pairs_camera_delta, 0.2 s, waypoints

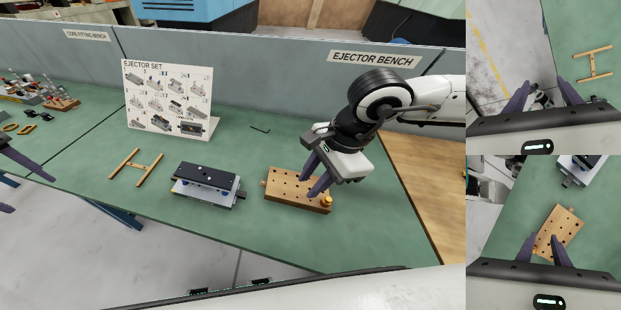R 205 83 422, -2 65 76, -15 -75 64, 40. L -474 84 359, 0 66 75, 39 -69 60, 72. Base. Head -7 49. Camera 497, 0 -66 -75

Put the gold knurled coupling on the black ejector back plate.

R: position x=+51 y=+11 z=-1 rotation rx=+0.0 ry=-9.1 rz=-11.9 | L: position x=+0 y=+0 z=+0 rotation rx=+0.0 ry=-0.1 rz=+0.1 | base forward=+0 left=+0 turn_left=+0.0
